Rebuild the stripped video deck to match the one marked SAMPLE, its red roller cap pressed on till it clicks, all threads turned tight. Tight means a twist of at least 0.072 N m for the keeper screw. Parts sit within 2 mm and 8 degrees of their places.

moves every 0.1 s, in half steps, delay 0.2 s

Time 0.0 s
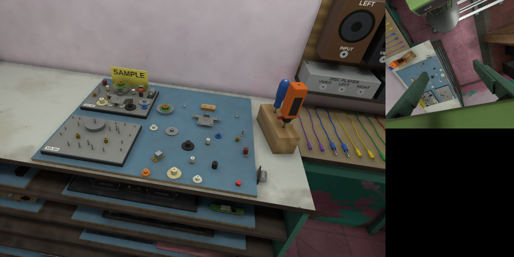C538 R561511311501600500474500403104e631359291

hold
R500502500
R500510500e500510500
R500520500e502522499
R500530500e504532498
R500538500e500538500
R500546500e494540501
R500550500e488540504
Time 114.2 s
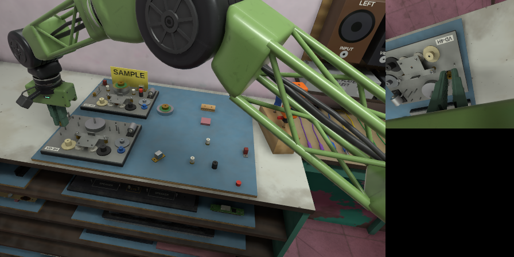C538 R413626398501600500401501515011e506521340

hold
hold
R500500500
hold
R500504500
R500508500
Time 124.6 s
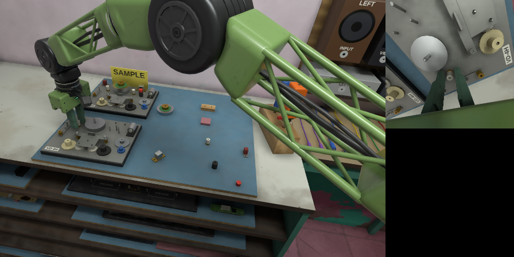C538 R420633410500600500461500408022e508526348

R578452493
R595472490
R604492492
R609498492
R608498490
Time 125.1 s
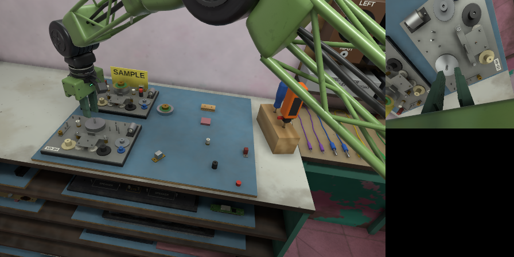C538 R436621409499600501461500408022e519505346

R608498490
R606498491
R607500493
R606500491
R608500490499500498500
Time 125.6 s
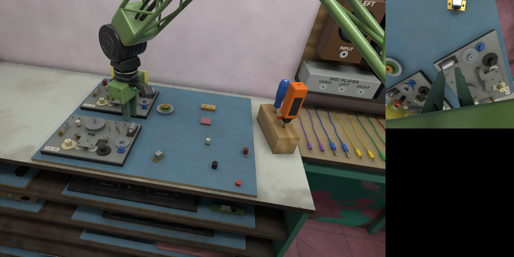C538 R466620407499600501461500408022e535486347

R606500491
R607500493
R606502491
R606506491
R602518491
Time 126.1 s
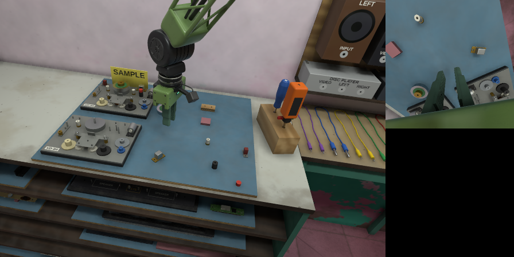C538 R496621404499600500461500408022e551472348

R596532492
R574542494
R541542496
R517532498
hold
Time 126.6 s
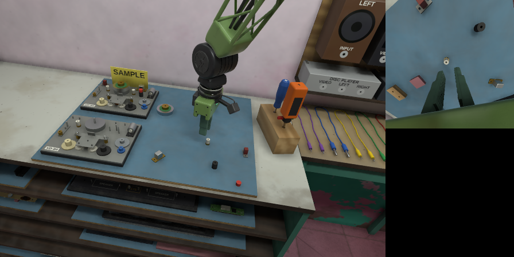C538 R523627402499600500461500408022e563467352

R500502500
hold
hold
hold
R500506500
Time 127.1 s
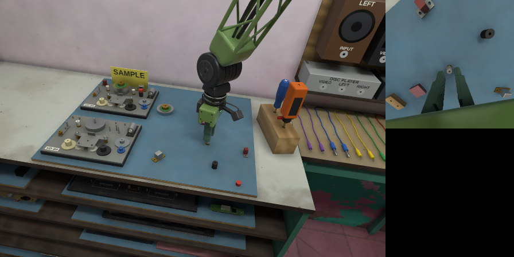C538 R525632402500600500461500408022e562470354

R501514502
R501518502
R500520500
R500518500
R500514500
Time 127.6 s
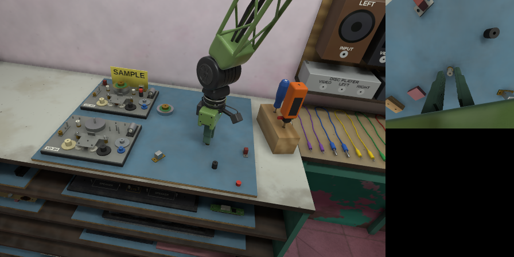C538 R525634402500600500461500408022e561471356

hold
hold
hold
R500500500500500500478
hold
hold
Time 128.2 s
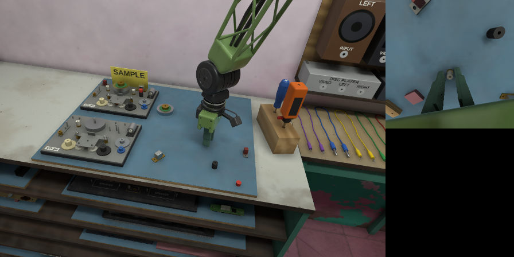C538 R525637402500600500461500408022e560473357

hold
hold
hold
R500490500
R498470501
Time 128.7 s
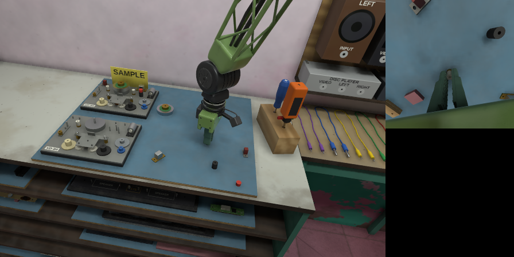C538 R525637402500600500461500408010e560473357

R480452501
R451446501
R423456505
R409472508
R402488507
